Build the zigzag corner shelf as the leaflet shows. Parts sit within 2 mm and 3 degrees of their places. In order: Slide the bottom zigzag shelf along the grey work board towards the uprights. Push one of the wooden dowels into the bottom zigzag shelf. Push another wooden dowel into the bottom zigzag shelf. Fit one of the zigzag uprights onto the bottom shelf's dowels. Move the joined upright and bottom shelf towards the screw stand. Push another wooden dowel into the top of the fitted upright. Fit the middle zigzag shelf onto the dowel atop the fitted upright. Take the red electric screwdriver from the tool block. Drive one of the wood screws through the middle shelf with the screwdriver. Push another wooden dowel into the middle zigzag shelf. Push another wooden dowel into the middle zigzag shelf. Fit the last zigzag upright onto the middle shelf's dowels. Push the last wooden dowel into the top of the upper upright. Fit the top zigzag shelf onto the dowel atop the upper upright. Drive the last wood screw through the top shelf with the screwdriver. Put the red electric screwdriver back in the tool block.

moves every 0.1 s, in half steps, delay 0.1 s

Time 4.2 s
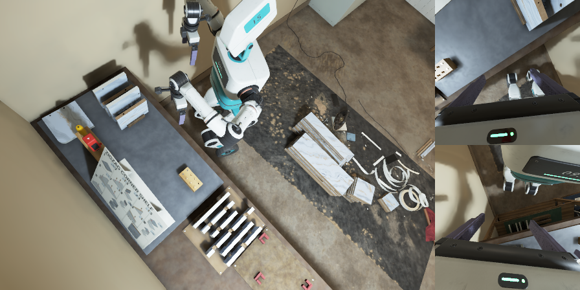C569 R507764460500600500532500405128e497714533 L496782386500600500468500595128e551727336

hold
R500496500 L500496500
R500486500e500486500 L500486500e500486500
R500472500e500470500 L500472500e500470500
R500458500e500460500 L500458500e500460500
R500450500e502456499 L500450500e499456503
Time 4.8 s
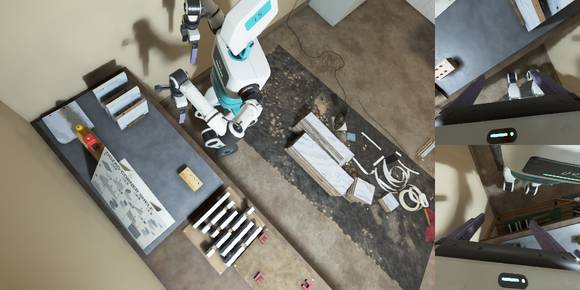C569 R507760460500600500532500405128e497711533 L496778386500600500468500595128e551724336

R500450500e502456499 L500450500e499456503
R500458500e500458500 L501458502e500458500
R500460500e500458500 L500458500e500458500
R500460500e500458500 L500460500e500458500
R500458500e500458500 L500458500e500458500
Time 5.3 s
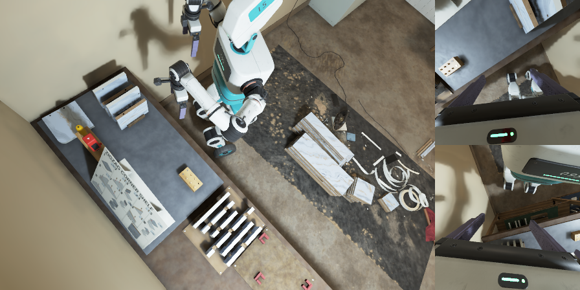C569 R507747460500600500532500405128e497699533 L496765386500600500468500595128e551712336

R500458500e500458500 L500458500e500458500
R500460500e500458500 L500460500e500460500
R500460500e500460500 L500460500e500460500
R500462500e500460500 L500462500e500460500
R500470500e496464502 L500470500e501462497
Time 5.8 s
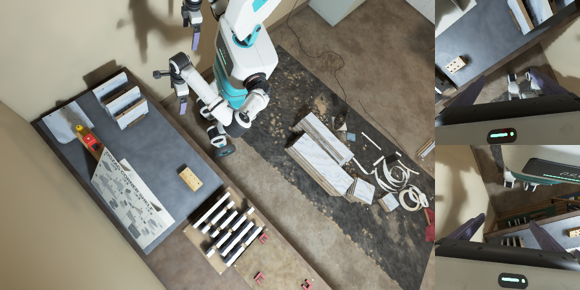C569 R507735460500600500532500405128e497687533 L496753386500600500468500595128e551701336

R500484500e496474502 L500484500e501474497
hold
hold
hold
hold
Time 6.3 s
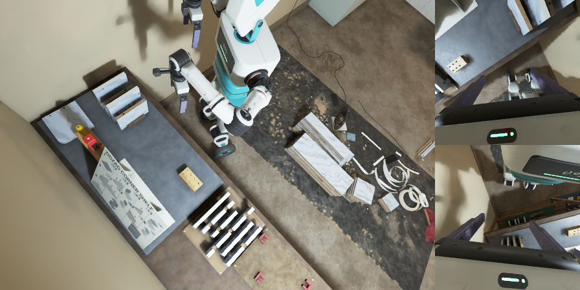C569 R507732460500600500532500405128e497682533 L496750386500600500468500595128e551695336

hold
B500500502
B500500508
B500500516
B500500525
B500500533
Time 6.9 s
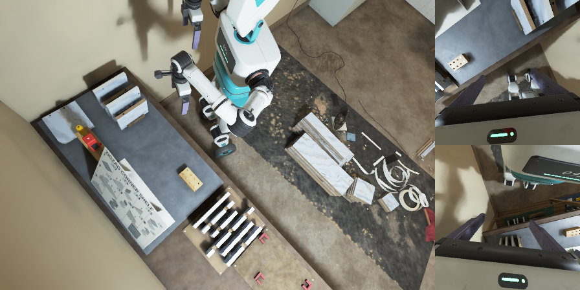C569 R507732458500600500535500406128e495682531 L499750383500600500465500594128e554695335

L502500499 B500500541
B500500549
B500500555
R501498497 L501500497 B500500561
B500500567
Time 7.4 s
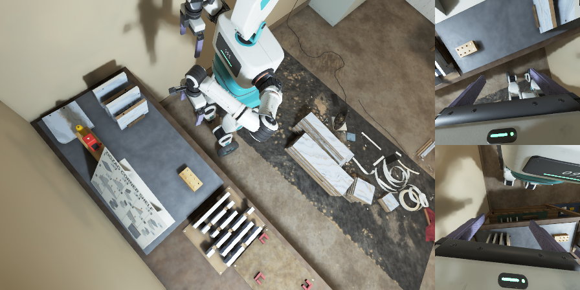C569 R507732444500600500551500414128e484682515 L513750369500600500449500586128e574695332

B500500571
B500500575
B500500578
B500500580
B500500581
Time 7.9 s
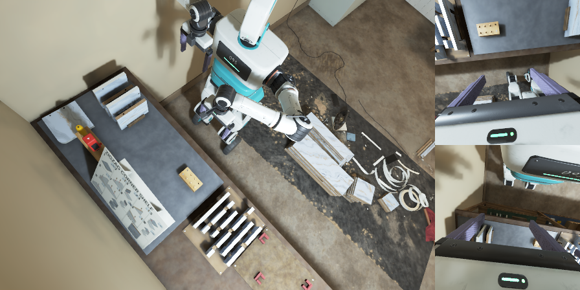C569 R513732423500600500574500432128e471682486 L540750352500600500427500568128e608695334

B500500581
B500500580
B500500579
B500500576
B500500573
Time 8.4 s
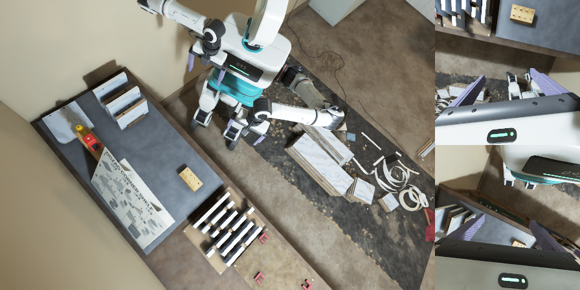C569 R526732403500600500591500458128e466682450 L573750344500600500409500542128e644695347

B500500568
B500500563
B500500557
B500500551
B500500544
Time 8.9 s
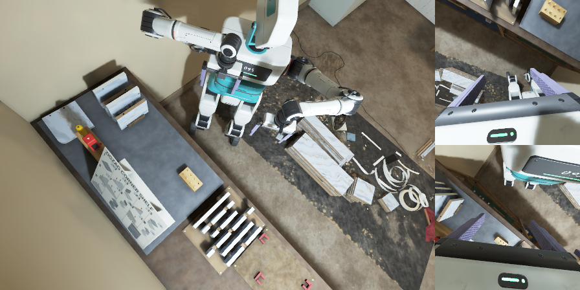C569 R540732391500600500598500481128e471682421 L600750345500600500402500519128e668695366

B500500536
R498500501 L498498501 B500500528
B500500520
B500500511
L497500499 B503500500
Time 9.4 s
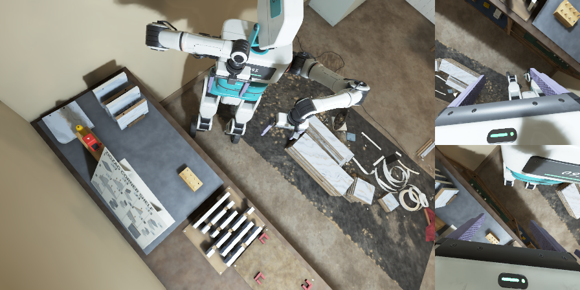C569 R547732387500600500600500492128e476682407 L612750348500600500400500508128e679695378

B513500484
B526499467
R496504496 B536498455
B538498453
R497500499 L497500499 B531499462
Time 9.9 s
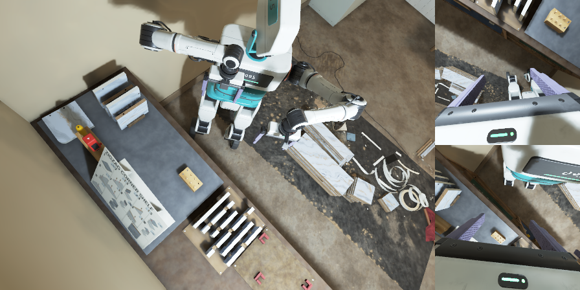C569 R538732379500600500598500482128e471682406 L599750333500600500402500518128e671695361

B517500479
R504498504
L505498506 B499500500
B500500499
B502500497
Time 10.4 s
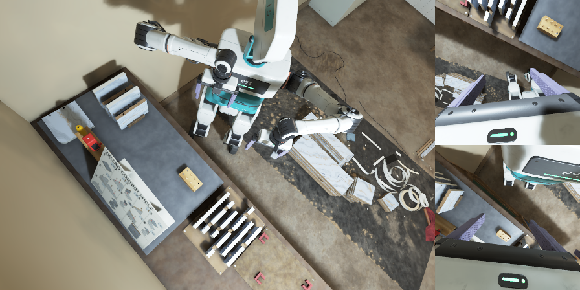C569 R534732376500600500597500476128e467682406 L591750327500600500403500524128e662695346

B504500495
B505500494
B506500493
B507500492
B507500491
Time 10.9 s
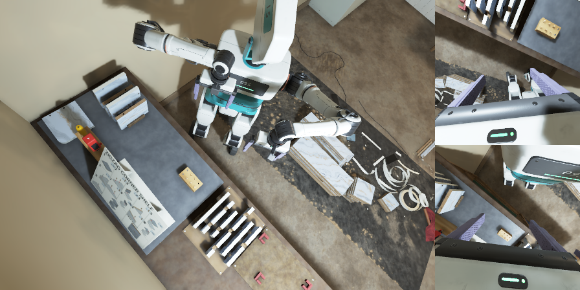C569 R532732374500600500597500474128e466682406 L588750324500600500403500526128e660695342

B508500491
B508500490
B509500489
B509500488
B510500488
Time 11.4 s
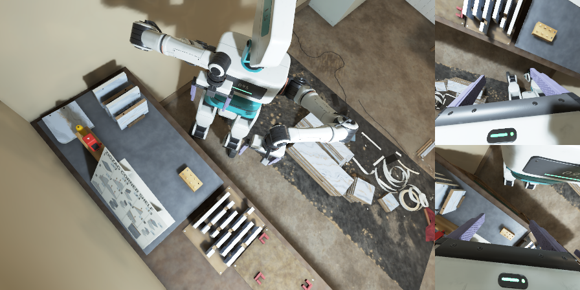C569 R528732371500600500596500471128e464682406 L583750319500600500404500529128e656695335

B510500487
B511500487
B511500487
B511500487
B510500487
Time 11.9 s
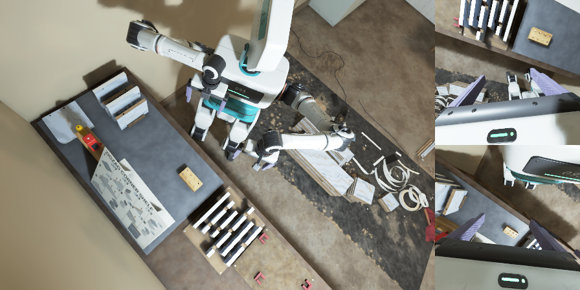C569 R524732368500600500594500466128e461682406 L575750313500600500406500534128e649695326

B510499487
B510499487
B510500487
B510500487
B510500488
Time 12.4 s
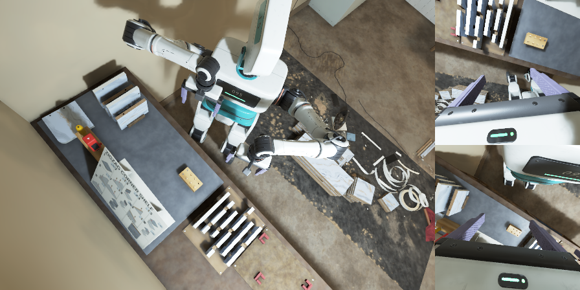C569 R519732366500600500592500461128e458682407 L568750308500600500408500539128e642695317

B509500489
B508500490
B508500490
B508500491
B507500492
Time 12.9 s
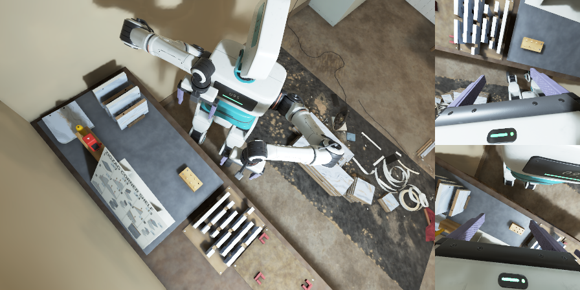C569 R515732364500600500591500458128e456682407 L561750304500600500410500543128e636695310

B506500493
B505500494
B504500495
B503500496
B502500497
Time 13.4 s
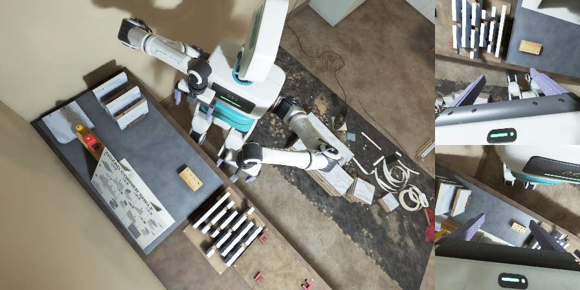C569 R512732363500600500589500455128e454682407 L557750302500600500411500545128e632695305

hold
B500500499
hold
hold
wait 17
R497500499500502500500
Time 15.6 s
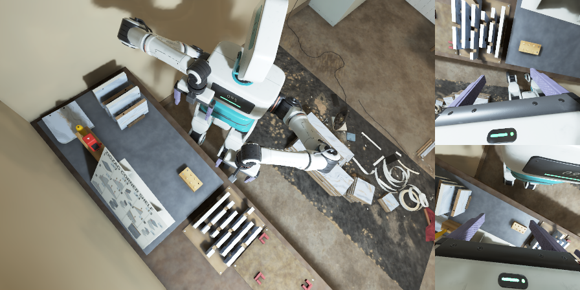C569 R512732363500600500589500455128e454682408 L557750302500600500411500545128e631695304

R492498497498508501500
R487496497498512501500
R483494497496516502500e499494521
R478494495496522502500e500492527
R470492495496526500500e498492532
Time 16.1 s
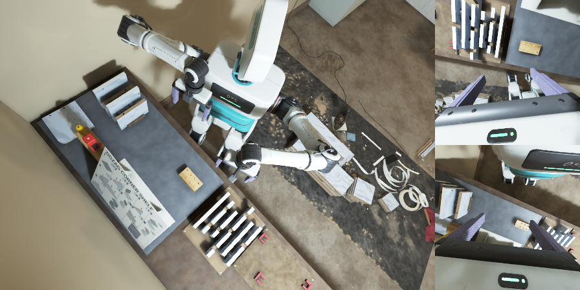C569 R509731362499600498584500446128e454681410 L557750302500600500411500545128e631695304

R466488495494530501500e495492536
R462488495492534502500e497494539
R458486496491538500500e498496546
R453484496490542498500e498496550
R448482499489546496500e497498553
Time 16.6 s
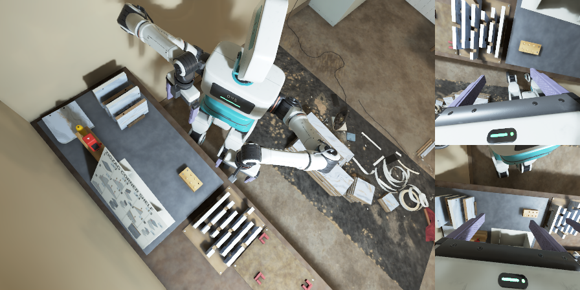C569 R498728361498600492562495422128e453680420 L557750302500600500411500545128e631695304

R443482502488550495500e497502557
R440482505487552493500e496508560
R437480509487554491500e497512562
R434480511487558487500e498516563
R433484513486560485500e496520564
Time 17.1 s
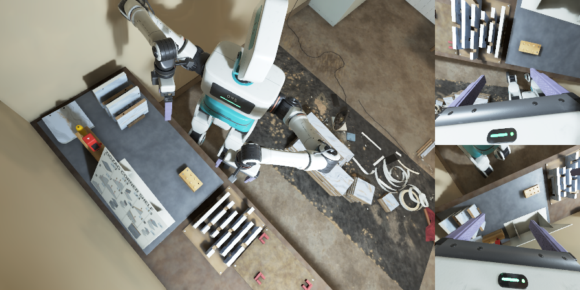C569 R482723362499598481517482403128e452681437 L557750302500600500411500545128e631695304

R435488517487560482500e495526563
R436490519485560478500e494534561
R436492519485560474500e494542559
R436498520486558471500e494546555
R441504520487558469500e491552549
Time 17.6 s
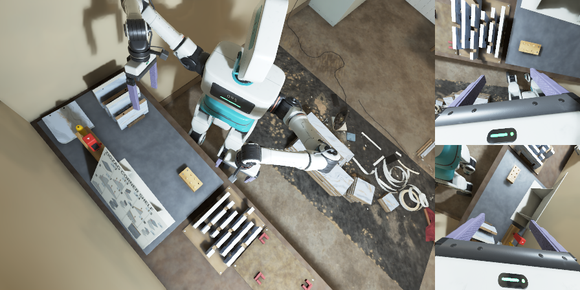C569 R464720367505594466457472414128e450690454 L557750302500600500411500545128e631695304

R447510515487556464500e490558543
R452516511489552461500e490558534
R457520503491550460500e486566525
R467526496492548457500e485564514
R474530488496542455500e482568504
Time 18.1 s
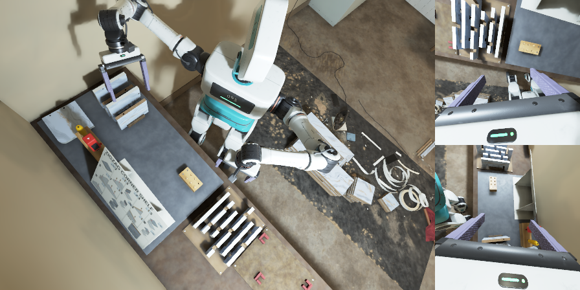C569 R451724370518585450413489451128e447707464 L557750302500600500411500545128e631695304

R483530479499538453500e480564492
R492532470501534453500e479562484
R504532462505530455500e480556474
R513530454507526456500e478550464
R521530447511522459500e478546455 Le500502500
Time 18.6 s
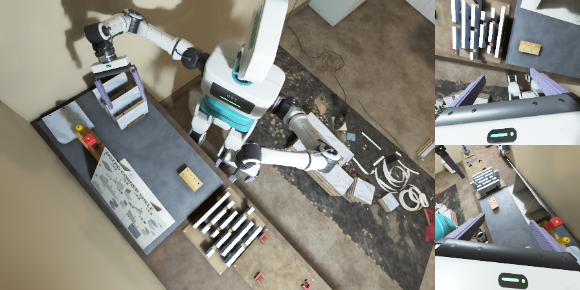C569 R449732362535573442406530482128e442724461 L557750302500600500411500545128e631695304

R530522443514518462500e476538447
R543518434517518462500e476528434
R548518431520516468500e481516436 Le501498502
R551514437522512473500e483504435
R554512442522510478500e487494433
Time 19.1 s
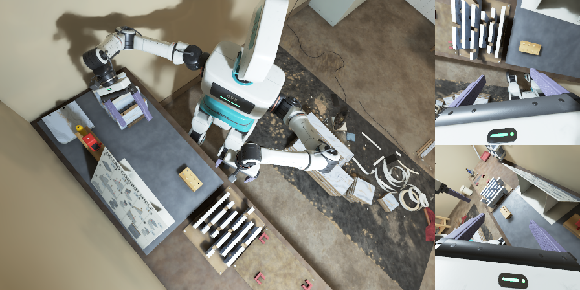C569 R459738345550568445421561504128e436733446 L557750302500600500411500545128e631695304

R554512446523508484500e490484436 Le500500500
R552514452525506492500e495476436 Le500502500
R548514461526504498500e498468438 Le500502500
R540516469524504504500e502462445
R533518477521502507500e505460451
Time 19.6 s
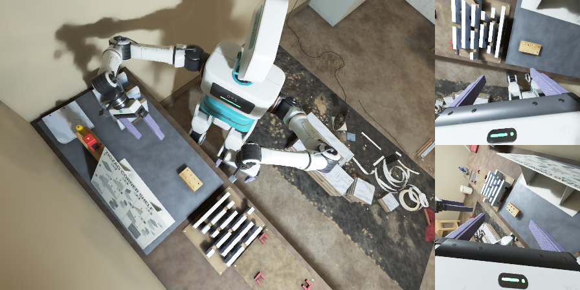C569 R472741332554574459428565524128e434728427 L557750302500600500411500545128e631695305

R522520482521500512500e508454454
R513520487523498515500e512450456
R505518493521498516500e514448462
R496514497519500520500e517444471
R489510501517502521500e519446475
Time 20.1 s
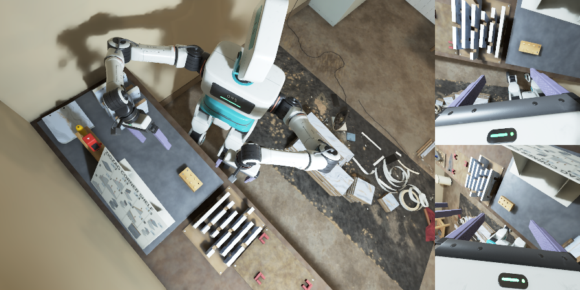C569 R477747328543587477421549536128e436715414 L557750302500600500411500545128e631695305

R484506504517504521500e520450477
R478502504517504521500e522452480
R473498504514506520500e522452485
R472496507512508521500e522454491
R470494508510508520500e523456493
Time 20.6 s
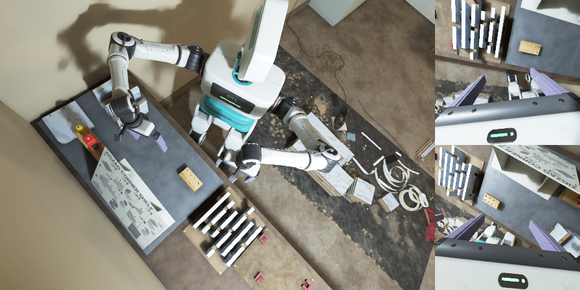C569 R471747329525596490415527546128e442701409 L557750302500600500411500545128e631695305

R470490508509508518500e522460496
R470488508509508518500e521464496
R471488510508508516500e519468497
R473486509506508513500e518472500
R477486507505508511500e516474501
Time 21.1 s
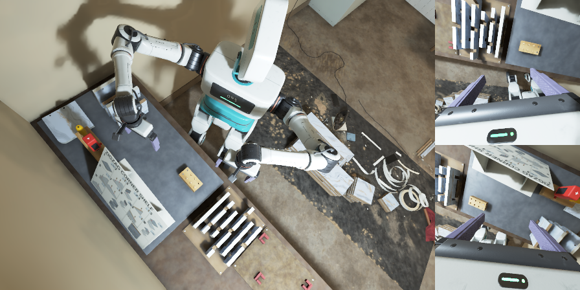C569 R463745332509600497416509554128e447691407 L557750302500600500411500545128e631695305

R479488508505506511500e515478499
R483490506503506510500e512484501
R488492504501504506500e508488503
R493494504502502504500
R495498503
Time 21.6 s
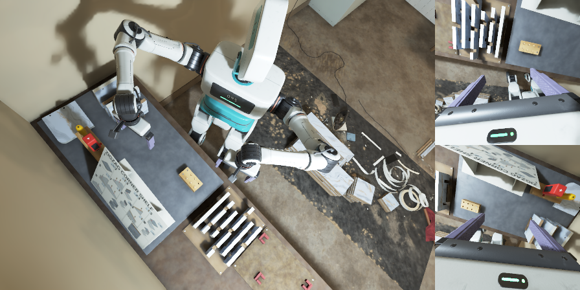C569 R459742333501600500419501558128e451686408 L557750302500600500411500545128e631695305

hold
R500500500
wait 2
R479508484495500503484 L521520494500496500484
R454516465490502503460 L546544488500490500460
R433524446486502503460 L569564481500484500460
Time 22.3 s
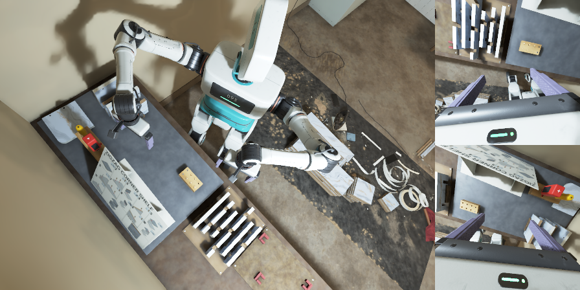C569 R456742332499600498419500559128e451686407 L558752301500600500410500544128e633696304

R419526435482500504460 L581576478500482500460
R410530431480500505460 L587582477500480500460
R407530430479502506460 L587582477500480500460
R413528432479502508469e499524471 L585580478502480499460e577546529
R421524439481502507477 L578574481500482500460
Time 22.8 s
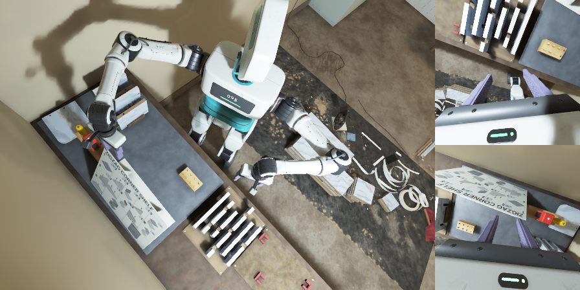C569 R435749316497598483420507559042e448694401 L580772296499600500404500528088e654710307

R438518452485500505500 L562556485499486498460
R456512466489500505500 L544538489499490498460
R477506480 L521520494499496498471
R492502493496500502500
L499498498500500500500
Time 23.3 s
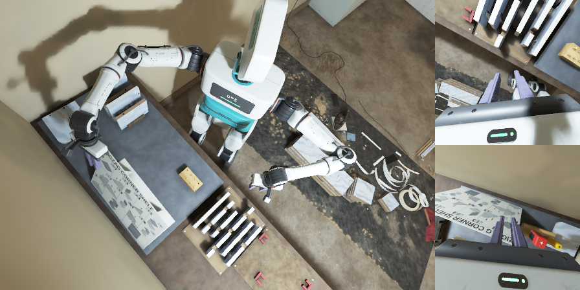C569 R420754304492596472420511559019e449699394 L594786292500600500401500517029e667718313

hold
hold
L500500500
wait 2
R494500528505490502507
R486500561511476504520
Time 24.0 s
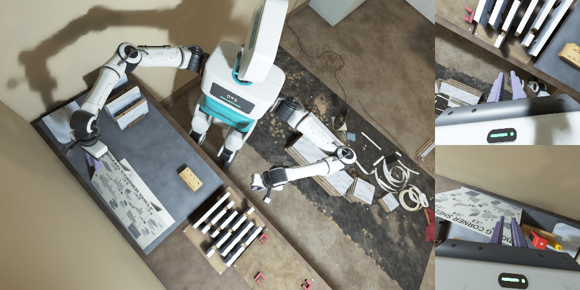C569 R420754304492595471419511558019e448699394 L594786292500600500401500517019e667718313

R477500589514464506500
R470502606517456507524
R466508611520452508500
R461514611521450510510
R457522606522448509500
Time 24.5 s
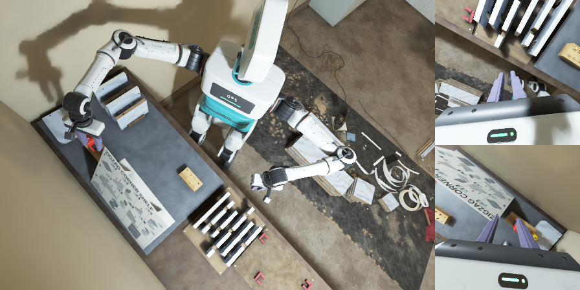C569 R413755328494598482404499528051e442700410 L594786292500600500401500517019e667718313

R451530598522448509509
R445540588522448509500
R442548580521448510508
R437558571521448512500
R433564562521450512506
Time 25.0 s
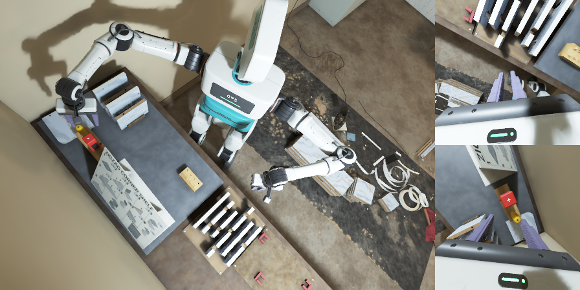C569 R399764354489599497403489478078e438706424 L594786292500600500401500517019e667718313

R428572553521450510500
R425578546521448510506e488546504
R422582541521448512500
R420584537521450510506
R421584535521450510500
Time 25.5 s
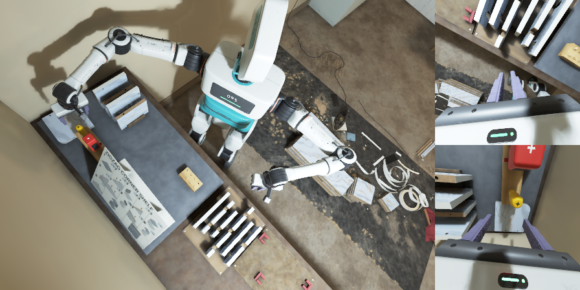C569 R379784369478597509426490433090e435716426 L594786292500600500401500517019e667718313

R422584532519450511504
R429580528516454510500
R440572523513462509500
R462560514508476507500
R482546504502490504500
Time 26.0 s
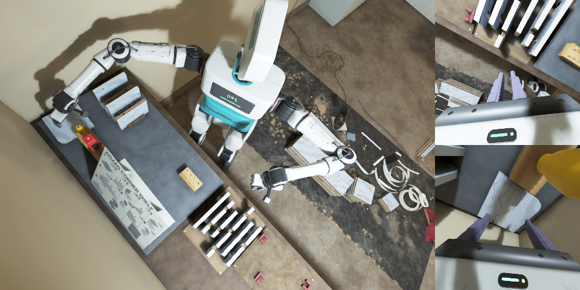C569 R360807378466593514462499408100e434725421 L594786292500600500401500517019e667718313

R495524498501496502500
R499506498
hold
hold
hold
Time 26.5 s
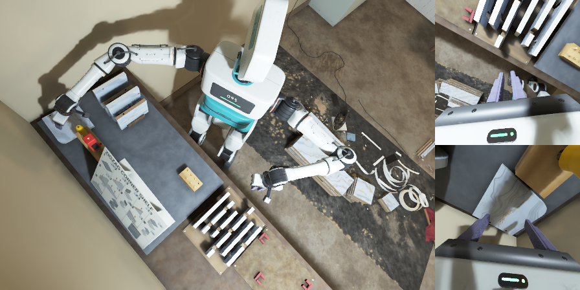C569 R358813378463592513467500406100e434728419 L594786292500600500401500517019e667718313

R501518497
R501534497
R501536497
R501528497498500501500
R499524498
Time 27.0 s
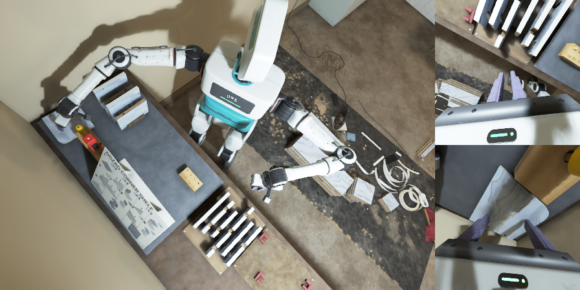C569 R358819378463592513466500406100e434731417 L594786292500600500401500517019e667718313

R501520502500502500500
R509516513500508500500
R517516525499518498500
R521516534499522498500
R524516535499522498500
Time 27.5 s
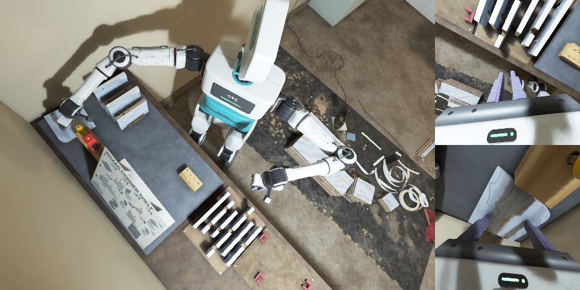C569 R360821380464592516459500409099e434732418 L595786292500600500401500517019e667718313

R526516534499524498500
R528516533499524498500
R530516530499524498500
R533516526499524498500
R531516522499522498500
